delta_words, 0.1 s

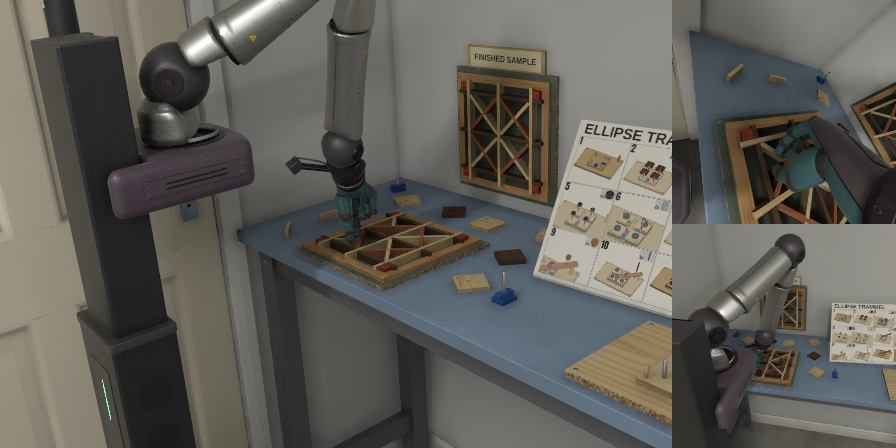R -17 587 1511, 0 100 -6, 16 6 99, 14, tips 14 32 124, 23 59 124, 7 61 125, -10 41 66, -21 39 59. Base. Camera 1508, -3 35 94, 100 8 0

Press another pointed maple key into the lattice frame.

R left 1 down 3 near 2 tipnear 1 open 5t500499500i501507502m500504502r500500500l500500499 B500500500
